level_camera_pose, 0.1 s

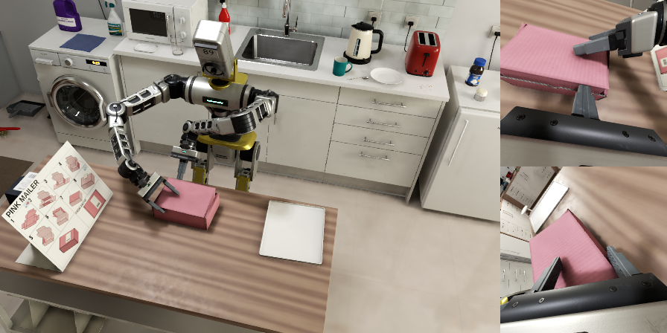R -288 1288 1262, 76 60 -26, -56 40 -73, 84. L -258 1267 1389, -21 71 -67, -96 0 29, 0. Base. Camera 1373, 2 65 76, 100 -3 0
R428822566576560474444540427084 L436817597479571433404500529000 B500500500

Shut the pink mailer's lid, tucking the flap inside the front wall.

R427824566576560474447533422084
